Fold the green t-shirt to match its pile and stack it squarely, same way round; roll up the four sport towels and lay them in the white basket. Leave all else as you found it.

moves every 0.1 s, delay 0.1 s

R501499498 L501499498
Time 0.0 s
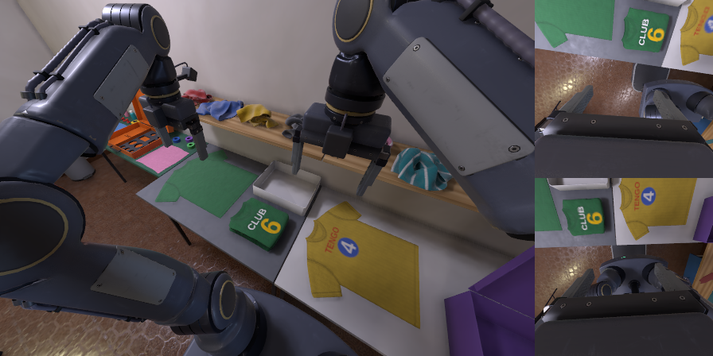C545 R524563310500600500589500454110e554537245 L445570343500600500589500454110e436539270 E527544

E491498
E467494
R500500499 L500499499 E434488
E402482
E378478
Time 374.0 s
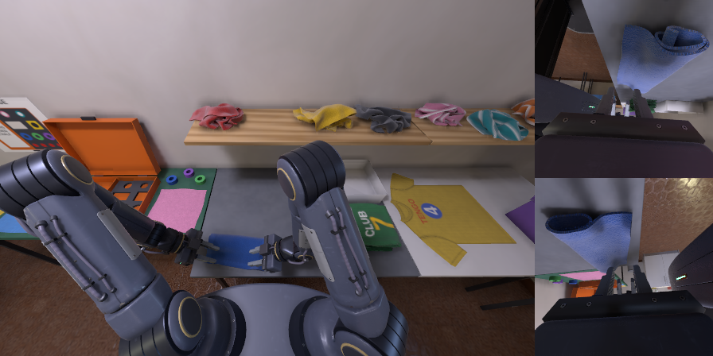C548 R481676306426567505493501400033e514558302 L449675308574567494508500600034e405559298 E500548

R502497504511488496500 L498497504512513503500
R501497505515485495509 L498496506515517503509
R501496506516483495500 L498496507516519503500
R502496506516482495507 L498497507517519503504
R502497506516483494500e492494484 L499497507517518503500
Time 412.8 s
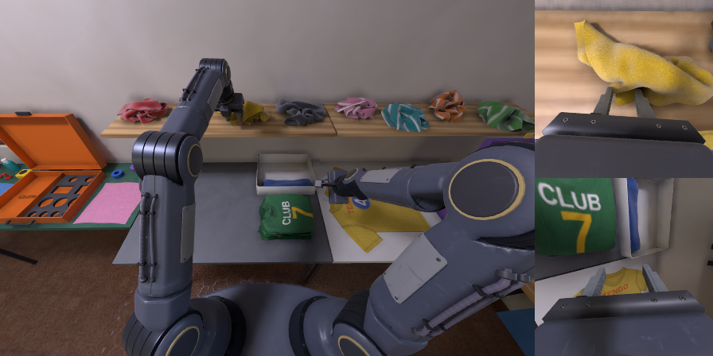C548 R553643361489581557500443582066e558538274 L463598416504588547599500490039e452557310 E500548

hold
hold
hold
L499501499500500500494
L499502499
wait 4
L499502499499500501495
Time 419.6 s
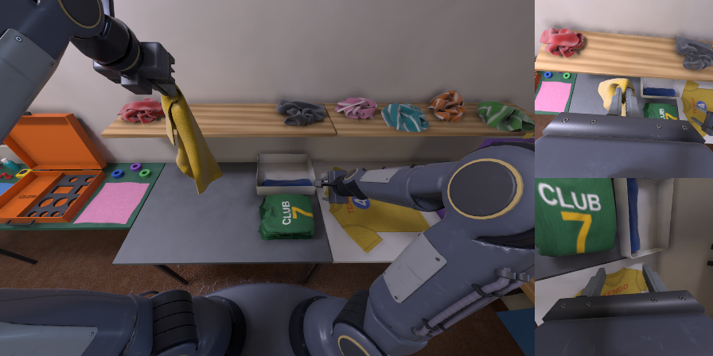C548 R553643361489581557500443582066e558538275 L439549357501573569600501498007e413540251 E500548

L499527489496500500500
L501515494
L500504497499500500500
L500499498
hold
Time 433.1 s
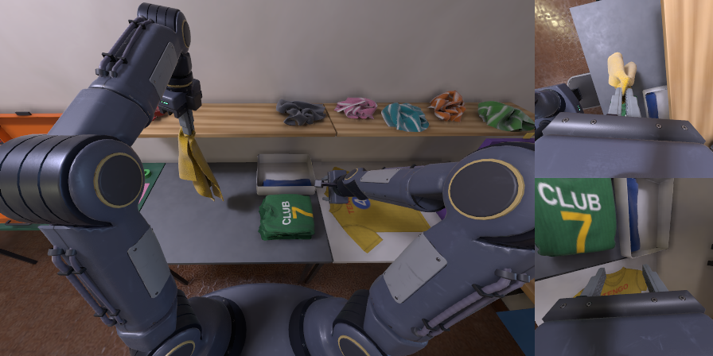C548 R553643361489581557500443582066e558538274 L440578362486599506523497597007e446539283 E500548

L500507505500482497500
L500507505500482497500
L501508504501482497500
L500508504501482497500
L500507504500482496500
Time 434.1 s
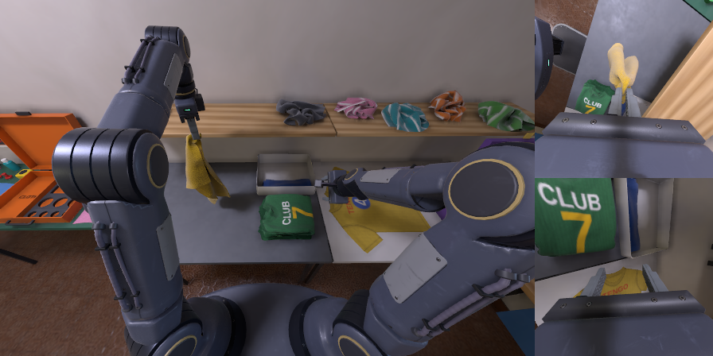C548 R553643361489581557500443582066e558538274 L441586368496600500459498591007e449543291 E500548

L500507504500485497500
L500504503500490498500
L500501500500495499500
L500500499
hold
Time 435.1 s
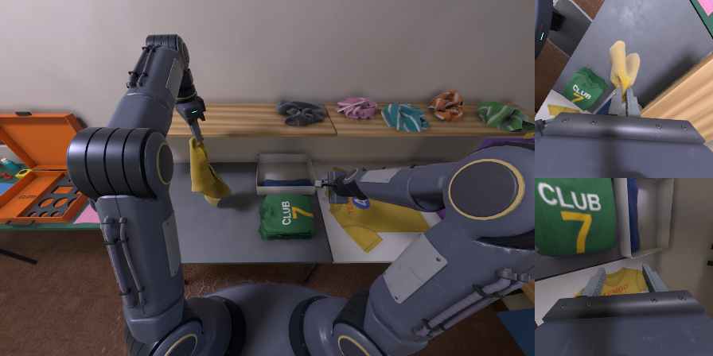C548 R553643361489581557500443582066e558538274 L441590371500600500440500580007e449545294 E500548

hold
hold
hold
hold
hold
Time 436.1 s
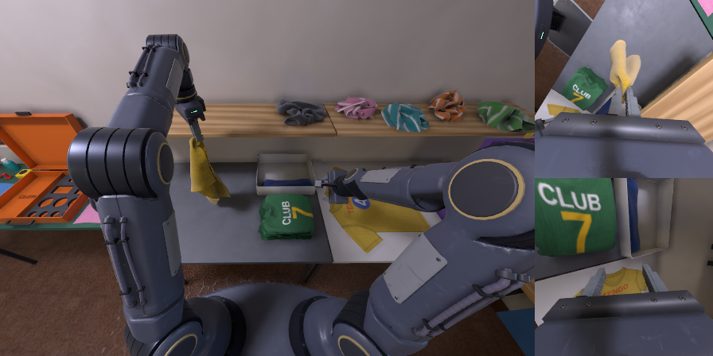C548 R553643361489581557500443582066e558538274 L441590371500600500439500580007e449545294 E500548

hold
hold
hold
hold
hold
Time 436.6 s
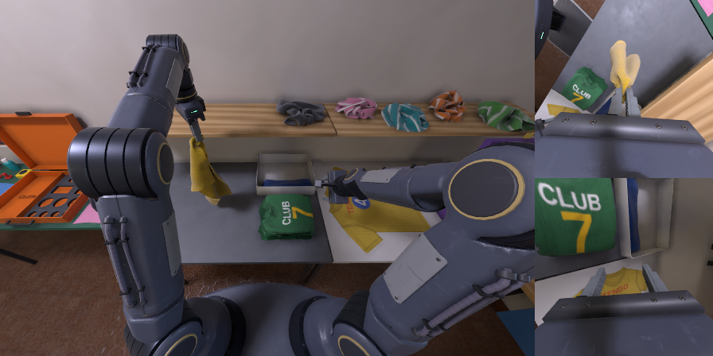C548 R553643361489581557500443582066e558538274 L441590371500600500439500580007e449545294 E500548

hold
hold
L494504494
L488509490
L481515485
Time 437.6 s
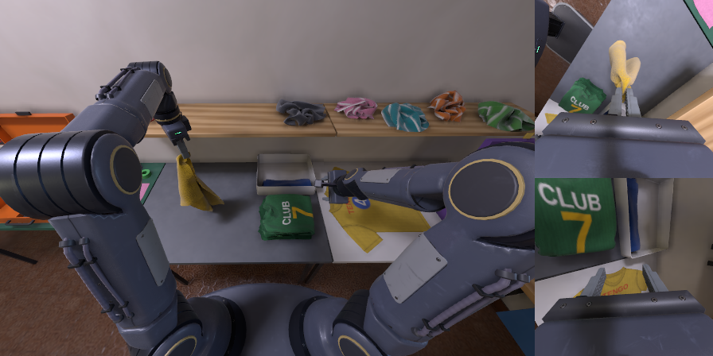C548 R553643361489581557500443582066e558538274 L427603360500600500439500580007e441539283 E500548

L478526482
L479526483501499501500
L479528483
L480528484500500500500e495500498
L480529484
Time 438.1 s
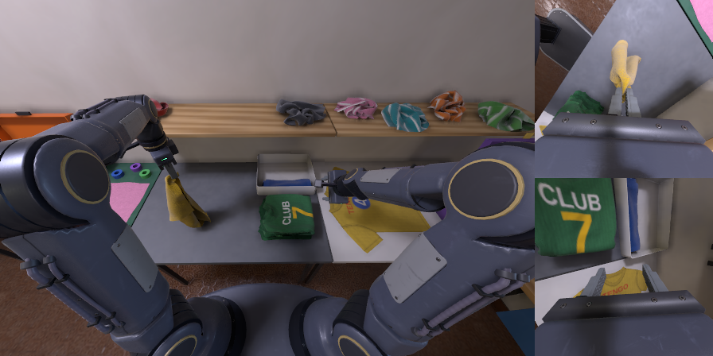C548 R553643361489581557500443582066e558538274 L416616353500600501439499579007e437538279 E500548

L481529484
L480529483
L480528484
L481529484
L481529485
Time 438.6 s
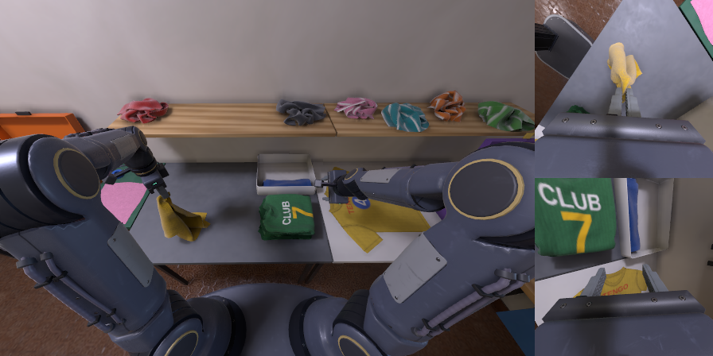C548 R553643361489581557500443582066e558538274 L404634344500600500439500580007e432540281 E500548

L480529484
L480528484
L480528483
L480528483
L480528484
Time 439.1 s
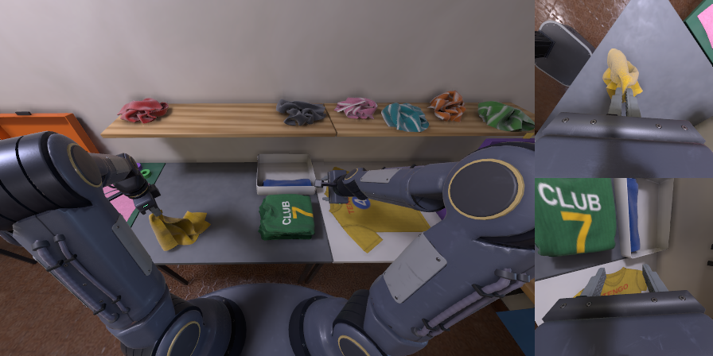C548 R553643361489581557500443582066e558538274 L393651335500600500439500580007e428543286 E500548

L480529484
L480528484
L480528483
L480527484
L479528483
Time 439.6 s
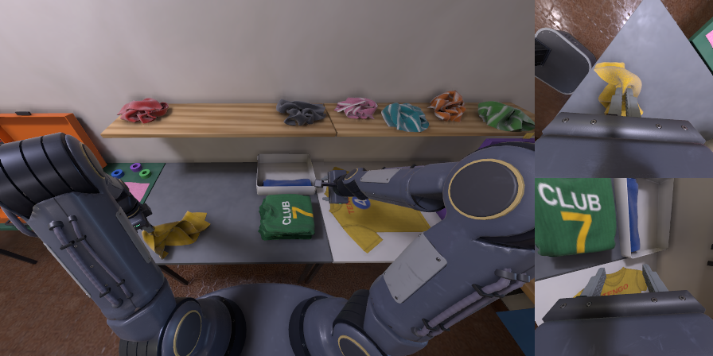C548 R554643361489581557500443582066e558538274 L383665328500600500440500580007e422548293 E500548

L480528484
L480528484
L480528484
L481527485
L485522487
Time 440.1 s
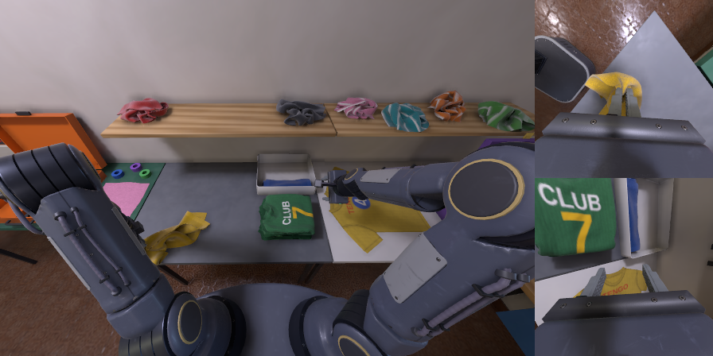C548 R554643361489581557500443582066e558538274 L371683319500600500439500580007e407559299 E500548

L489515490
L494507495
hold
L501499499
hold
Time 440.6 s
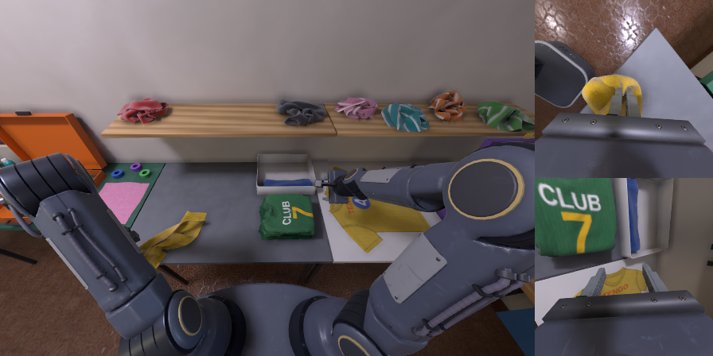C548 R554643361489581557500443582066e558538274 L367689315500600500440500580007e403562300 E500548

hold
hold
hold
hold
hold
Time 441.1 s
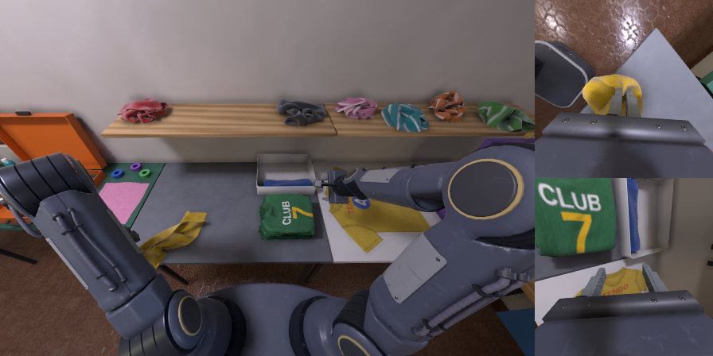C548 R554643361489581557500443582066e558538274 L367688315500600500439500580007e403562300 E500548

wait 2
L501499499 B500501500
L502499499
L503500499 B500503500
L504499500 B500504500
L504499500 B500504500
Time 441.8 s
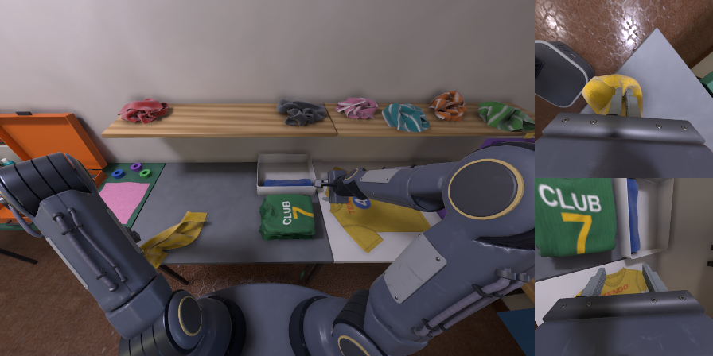C548 R553643361489581557500443582066e558538274 L368688315500600500439500580007e404562300 E500548

L505499499 B500504500
L507499499 B500506500
L507500499 B500507500
L507500499 B500507500
L508499499 B500508500
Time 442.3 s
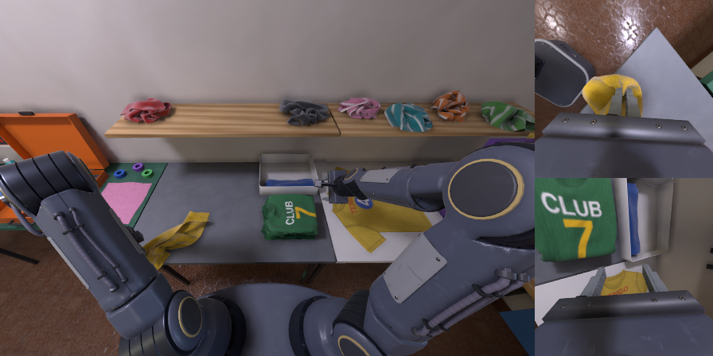C548 R554643361489581557500443582066e558538274 L371689315500600500439500580007e405561300 E500548

L509499500 B500509500
L509499499 B500509500
L510499499 B500510500
L511499500 B499510500
L512500500 B499511500
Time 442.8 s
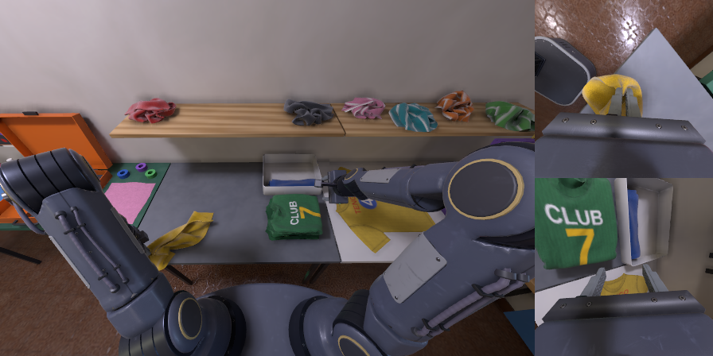C548 R554643361489581557500443582066e558538274 L376689315500600500440500580007e408560300 E500548

L512499499 B500512500
L513499499 B500513500
L513500500 B500513500
L514499499 B500514500
L515499499 B500514500
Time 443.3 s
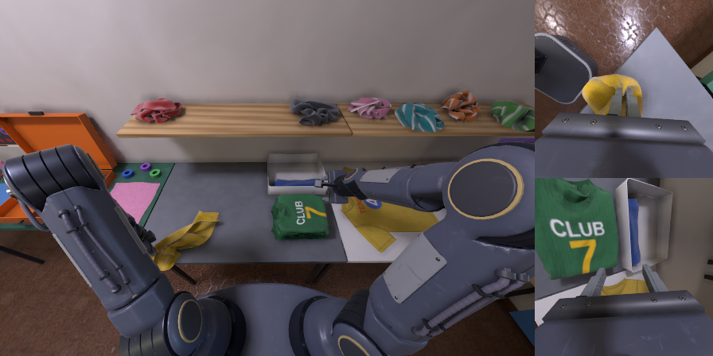C548 R553643361489581557500443582066e558538274 L383688315500600500440500580007e411558301 E500548

L515500499 B500514500
L515499500 B500515500
L515499500 B499515500
L516500499 B499516500
L516500498 B500516500
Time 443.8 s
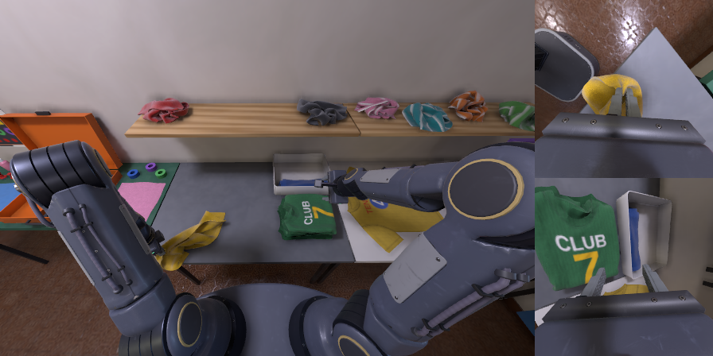C548 R553643361489581557500443582066e558538274 L391688316500600500439500580007e414556301 E500548

L516499499 B500516499
L517499500 B500516499
L517499500 B500517500
L518500499 B500518500
L517500499 B499518500
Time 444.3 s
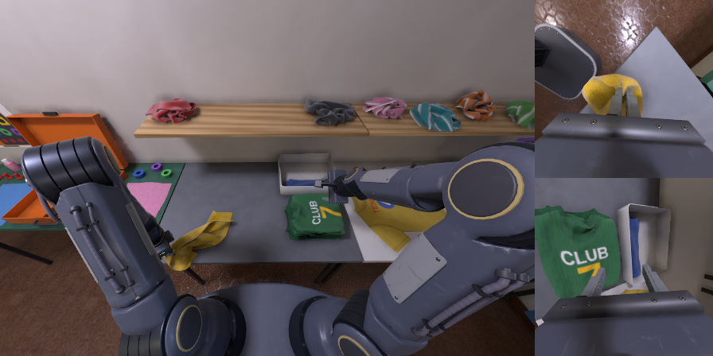C548 R553643361489581557500443582066e558538274 L400688316500600500439500580007e419555302 E500548

L517499500 B499517500
L518499500 B500517500
L518499499 B500517500
L517500500 B500518500
L517500499 B500518500
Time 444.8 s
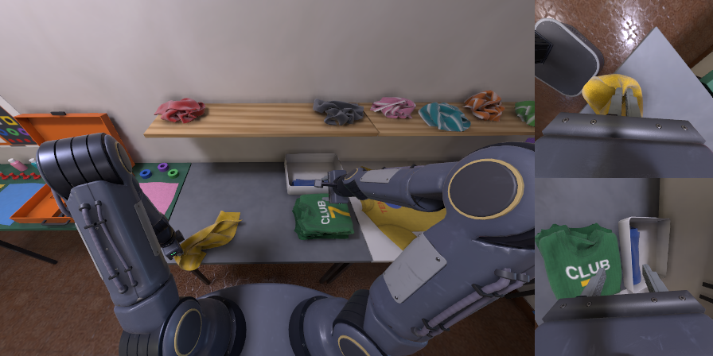C548 R553643361489581557500443582066e558538274 L409688316500600500440500580007e425554303 E500548

L518499499 B500518500
L517499500 B499517500
L517499499 B499516500
L517499499 B500516500
L516500500 B500517500
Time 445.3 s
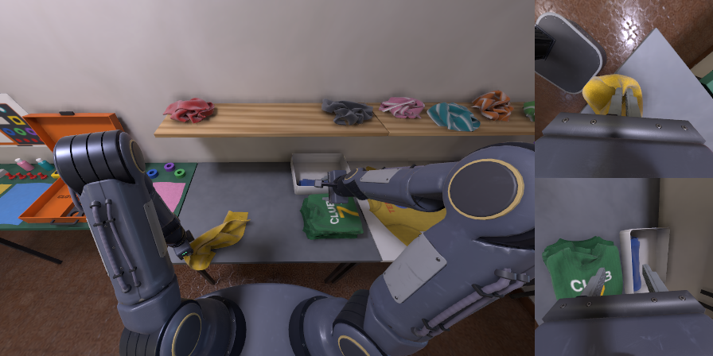C548 R553643361489581557500443582066e558538275 L419688316500600500439500580007e431553305 E500548

L516500500 B500517500
L516500499 B500517500
L516499499 B500516500
L515499499 B500515500
L515499499 B500515500
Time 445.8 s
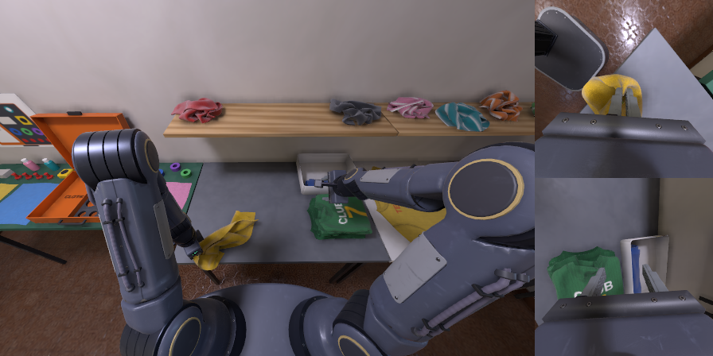C548 R553643361489581557500443582066e558538274 L427688316500600500440500580007e437553305 E500548

L514500500 B499514500
L514500500 B499514500
L514499499 B500514500
L513499499 B500513499
L512500499 B500512499
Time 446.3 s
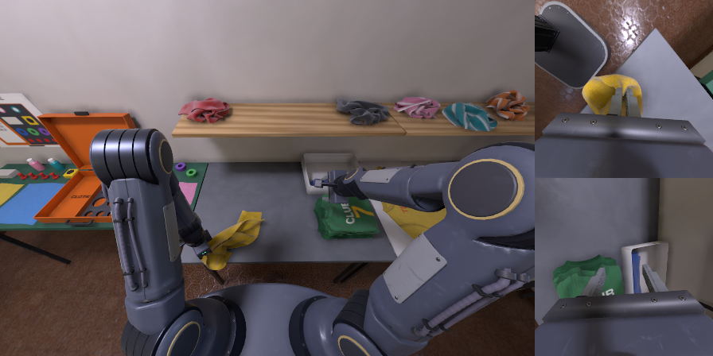C548 R553643361489581557500443582066e558538274 L435688316500600500439500580007e443552306 E500548

L512500499 B500512500
L511499499 B500512500
L511499499 B500511500
L510500499 B500510500
L510500500 B500510500
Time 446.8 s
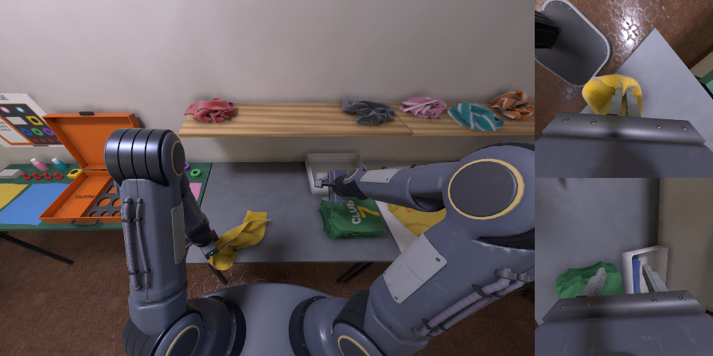C548 R553643361489581557500443582066e559538274 L441688316500600500440500580007e448552306 E500548

L508499500 B500509500
L508499499 B500508500
L507500499 B500507500
L506500499 B500506500
L505499500 B500506500
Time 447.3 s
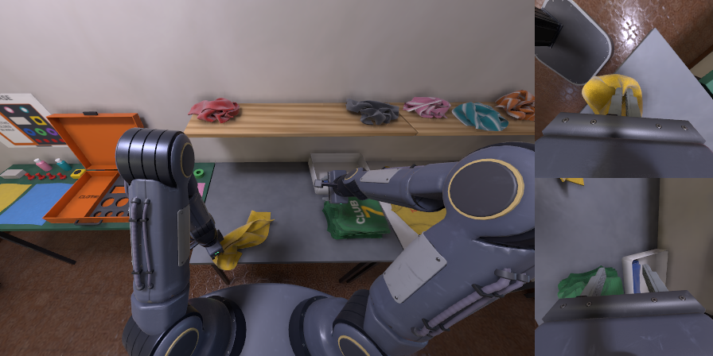C548 R553643361489581557500443582066e558538274 L445689316500600500439500580007e452553306 E500548

L506499499 B499505500
L504500499 B499504500
L503500499 B500504500
L502499500
L501499500 B500502500
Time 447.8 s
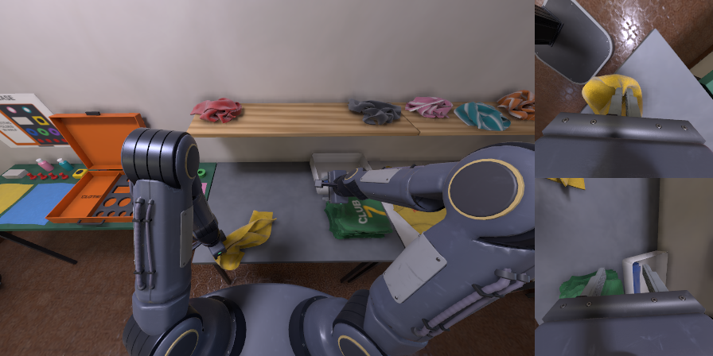C548 R553643361489581557500443582066e558538274 L447688316500600500439500580007e454553305 E500548

L502499499
L501500498
hold
hold
hold
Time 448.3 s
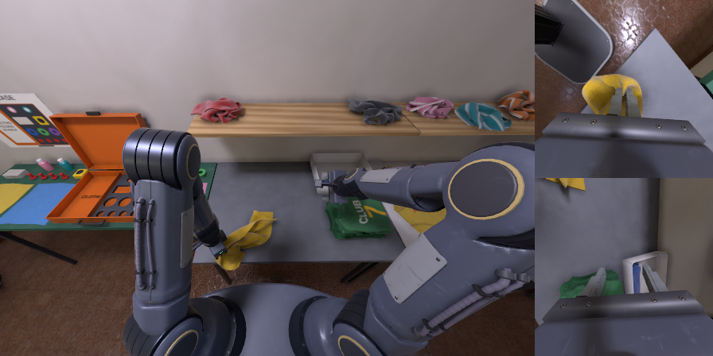C548 R553643361489581557500443582066e558538274 L448688316500600500439500580007e454553305 E500548

L500499499500500500526
hold
hold
hold
hold
hold
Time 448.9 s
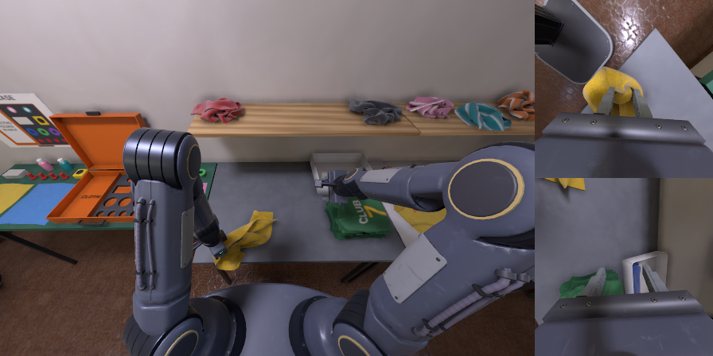C548 R553643361489581557500443582066e558538274 L448688316500600500439500580033e454552305 E500548

hold
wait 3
L499500500
hold
hold
L500500499
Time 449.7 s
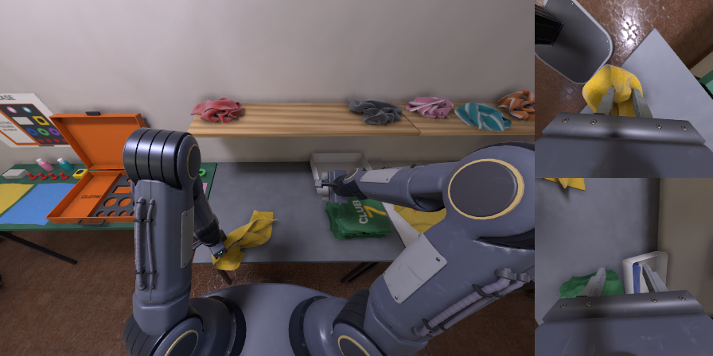C548 R553643361489581557500443582066e558538274 L447689316500600500439500580033e454553305 E500548

hold
L500499499500500500504
L500491499500501500500
L500481498500503500511
L500473498500505500500
L501469499500508500500
L502475500500517500500
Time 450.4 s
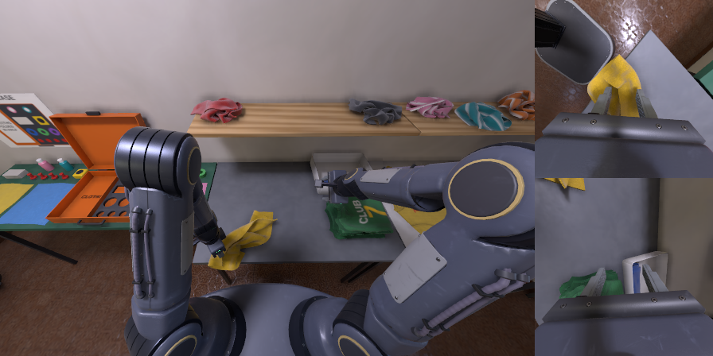C548 R553643361489581557500443582066e558538274 L448680316500600500444500583044e459545293 E500548

L503484501500526500500
L505490504500531500500
L508492505500531500503
L510493506501531500500
L512493507500532500500
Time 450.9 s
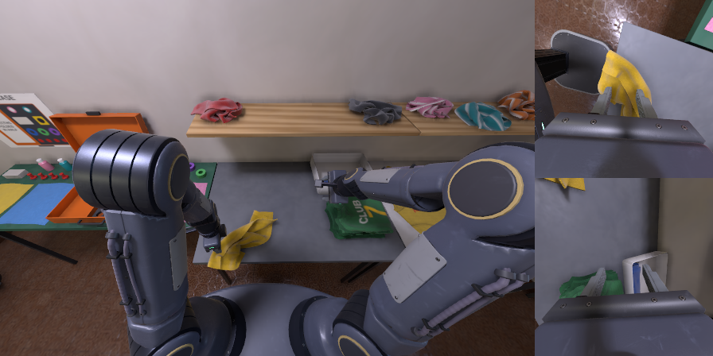C548 R553643361489581557500443582066e558538274 L451672318500600500491500600044e457542287 E500548

L514494509500532500500
L515494511500532500500
L516495511500532500500
L516496511500532500500
L516497511500531500503
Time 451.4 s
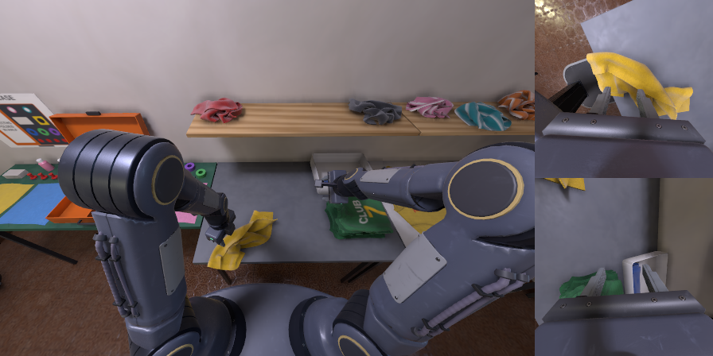C548 R553643361489581557500443582066e558538274 L459669323500600500550500586047e456542287 E500548

L517497511501530500500
L517498511500531500500
L517499511500532500500
L516499510500531499500
L515499509500531499500
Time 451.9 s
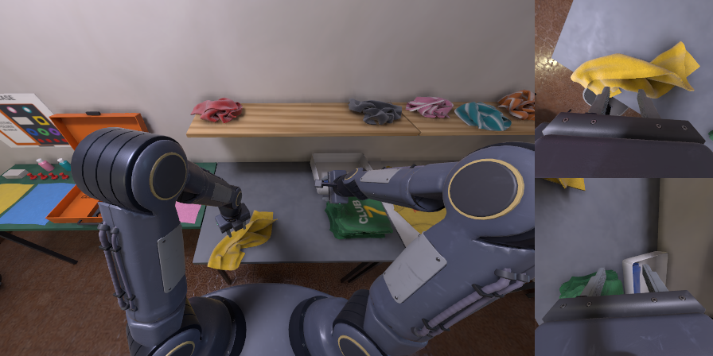C548 R553643361489581557500443582066e558538274 L468669330500600500590500543050e455543291 E500548

L515499509500531500500
L516499509500531500500
L517500510501531500500
L517500510501532500500
L517500510500532500500
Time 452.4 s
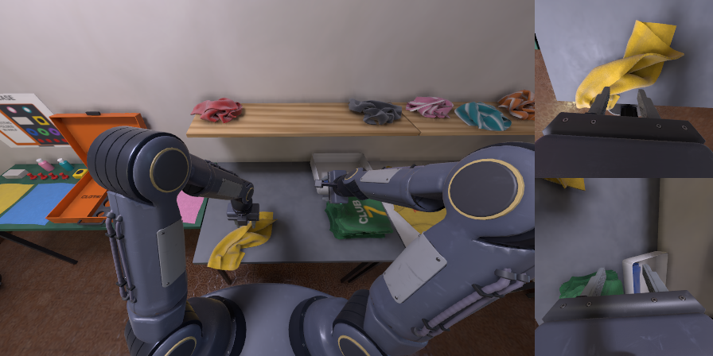C548 R553643361489581557500443582066e558538274 L477669335500600500599500485050e454546296 E500548

L518500510500531500500
L518500510500531500500
L518500510500531500500
L519500511500532500500
L520500511500532500500
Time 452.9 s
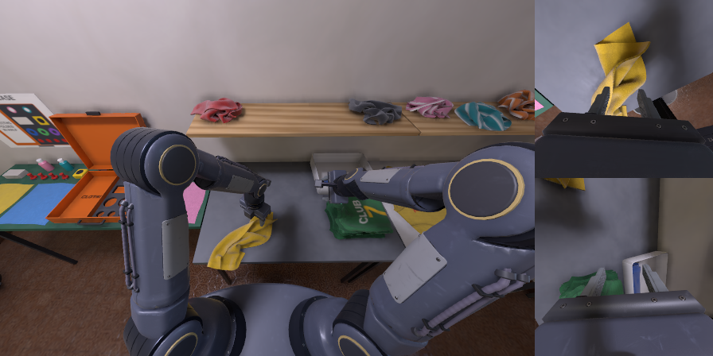C548 R553643361489581557500443582066e558538274 L487669341499600500573500432050e455551303 E500548

L519501510500531499500
L520501510500531499500
L516501509500526500500
L512501507501519500500
L507500503501511500500
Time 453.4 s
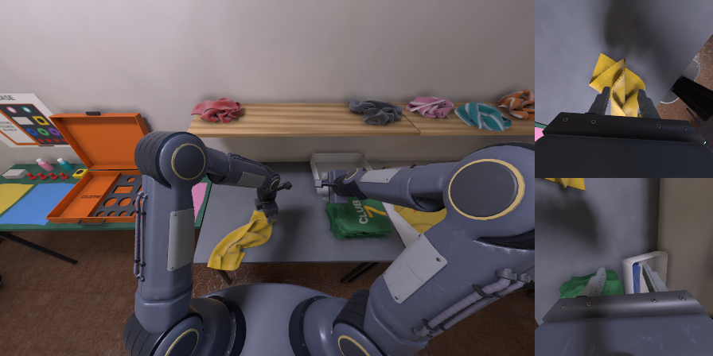C548 R553643361489581557500443582066e558538274 L497670347500600500527500404050e456556309 E500548

hold
hold
hold
L501504501
L504510502500500499497
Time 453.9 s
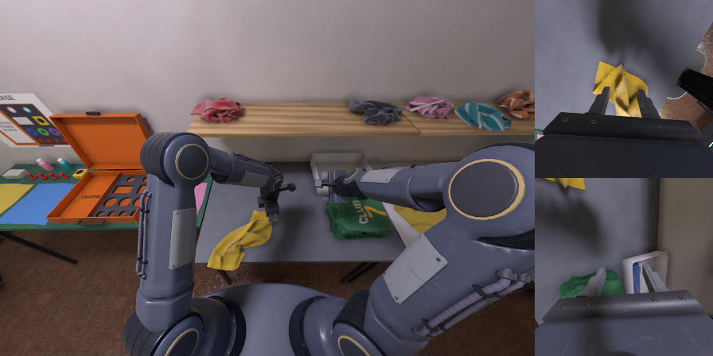C548 R553643361489581557500443582066e558538274 L498670347500600500521500402050e456557310 E500548

L505516502
L506520502
L505522502
L505523501
L503523500500500500500
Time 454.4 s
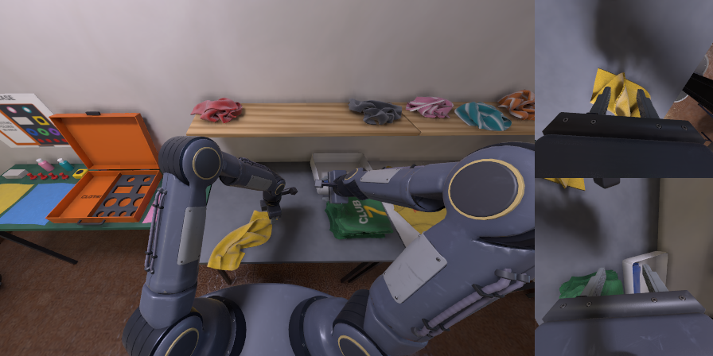C548 R553643361489581557500443582066e558538274 L501680349500600500521500402047e461564316 E500548

L501522499
L500518499
L500512499
L500506500
hold
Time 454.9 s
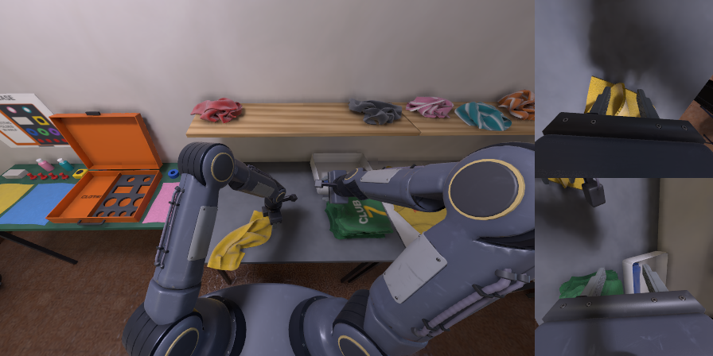C548 R553643361489581557500443582066e558538274 L502690349500600500521500402047e465569319 E500548

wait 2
L499499499500500500460
L499499499500500500460
L499499499500500500460
hold
L500500499500500500464
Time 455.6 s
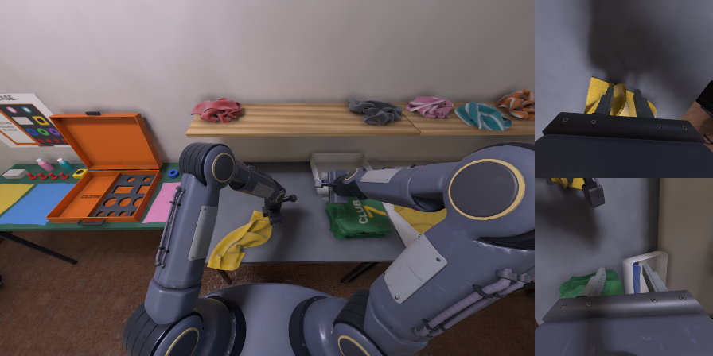C548 R553643361489581557500443582066e558538274 L502690349500600500521500402022e465569319 E500548

hold
hold
L499499499
hold
hold
hold
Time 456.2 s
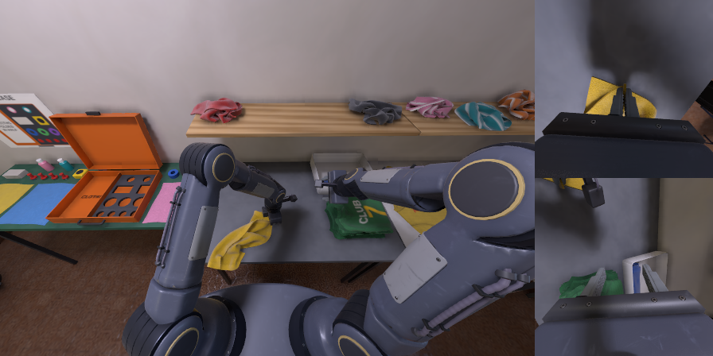C548 R553643361489581557500443582066e558538274 L502690349500600500521500402003e465569319 E500548

hold
L498493499500501499500
L495485500500502497500
L491478501501502495500
L488475501501502495500
L486475502501503494500
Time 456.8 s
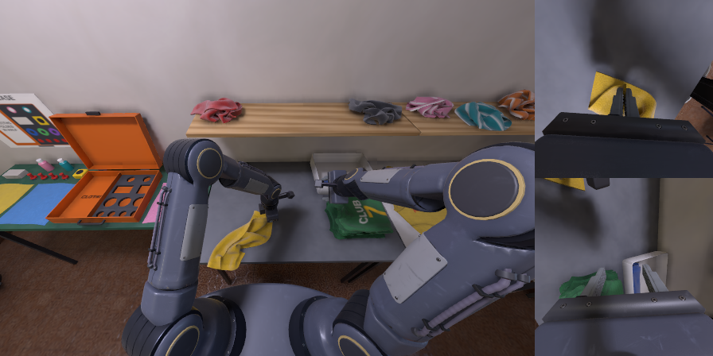C548 R553643361489581557500443582066e558538274 L499683350505600501519500402003e459566317 E500548

L484477502500504493500
L481479504500505491500
L478481505501505490500
L475482505502506490500
L475483505501506491500
